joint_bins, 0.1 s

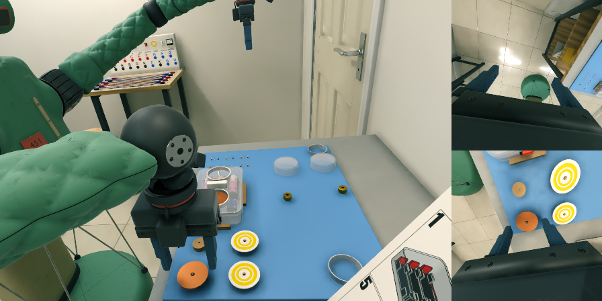R joints 120 71 -114 121 -80 89 -41, 630 -400 54, -1 0 -100, 100 -2 -1, 62. L joints 127 52 -109 97 113 -98 43, 762 338 259, 0 0 -100, 0 -100 0, 110. Torso joints 451. Base. Camera 738 -693 402, -9 87 -48, 99 4 -11

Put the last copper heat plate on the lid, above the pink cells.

127 128 128 128 127 127 128 143 128 128 128 128 128 128 128 255 128 128 128 128
